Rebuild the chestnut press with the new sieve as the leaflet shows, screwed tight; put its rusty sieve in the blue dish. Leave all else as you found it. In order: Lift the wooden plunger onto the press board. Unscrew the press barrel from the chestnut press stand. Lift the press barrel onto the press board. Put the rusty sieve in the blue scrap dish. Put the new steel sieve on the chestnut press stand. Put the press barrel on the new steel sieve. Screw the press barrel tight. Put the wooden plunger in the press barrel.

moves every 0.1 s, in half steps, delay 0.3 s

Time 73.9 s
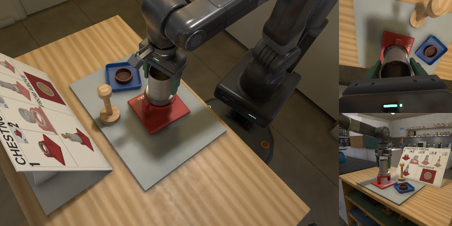C558 R503641358500600500420500560079e583552395

R474426493493502507500
R438470480480506517500
R410506470471510526500
R399522468468510528500
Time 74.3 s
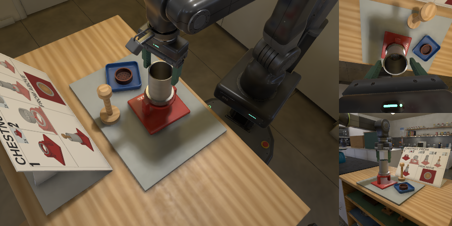C558 R502626358499600499420500560079e585552397

R399524468466510529500
R399526468466508529500
R413522472470508527500
R435516480478506521500
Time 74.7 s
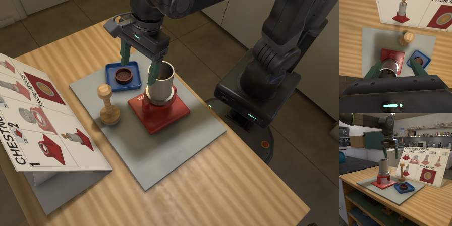C558 R483627351481596479424499565079e578553395

R459510488485504514500
R479504492491502508500
R492502495
R499500498
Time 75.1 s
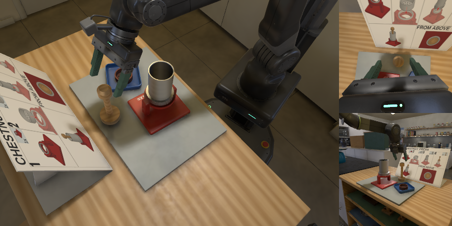C558 R466631346465586463428500569079e572555393

R503500501498500501500
R503498501
hold
R503510501500500500483
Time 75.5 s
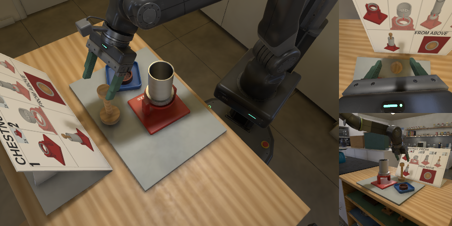C558 R463632345463584461428500569079e571555393

R503528501
R500544500
R502552499
R503548501
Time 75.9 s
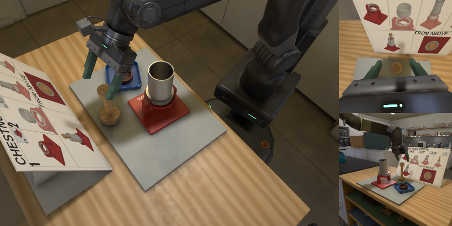C558 R464634345463584461428500569076e570556393

R503532501
R503518501
R503510501
hold
